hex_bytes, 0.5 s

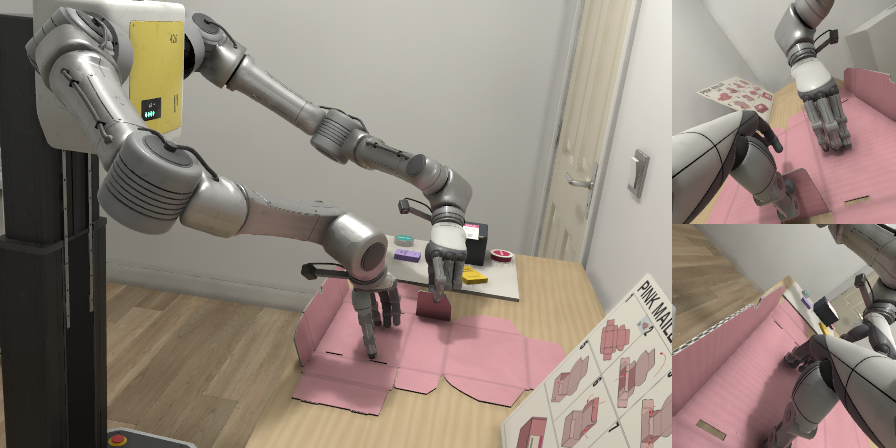R 118 545 1116, 21 98 -2, 26 -3 97, 104, tips 9 -11 132, 25 115 134, 6 113 135, -11 113 131. L 228 499 1195, -5 97 -25, 1 25 97, 28, tips 15 -20 122, 17 -81 124, 7 -47 80, -11 -44 71. Base. Camera 559, 3 30 95, 100 -9 0

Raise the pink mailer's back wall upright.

8018057FE80080080018F8008008008007F38008008008008008008007A09BD794800800800BBC800800800800800800800800800800800800800800800
